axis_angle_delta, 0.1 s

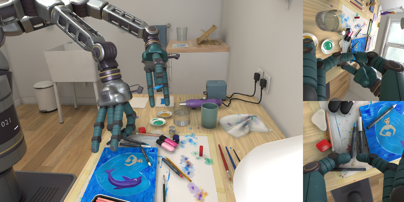R 748 -70 22, 23 -24 -94, -22 -96 19, 15, tips 0 -23 207, 37 160 211, 0 20 211, -37 164 207. L 872 114 174, 19 -82 -54, 8 -53 84, 3, tips 0 19 209, 37 -133 230, 0 -12 210, -37 -124 232. Camera 971 -868 514, -13 91 -38, 99 12 -4

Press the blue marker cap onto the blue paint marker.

right position: 0.0 0.0 0.0; rotation: -0.15 0.99 -0.06 0.1; gripper: 1.4; thumb: 0.0 0.0 0.0; index: 0.0 0.6 -0.6; middle: 0.0 0.0 0.0; ring: 0.0 -0.1 0.1
left position: 1.7 0.0 0.7; rotation: -0.01 0.82 0.57 7.7; gripper: 0.0; thumb: 0.0 -0.8 -0.5; index: 0.0 -0.8 -0.6; middle: 0.0 1.0 -0.6; ring: 0.0 0.0 0.0
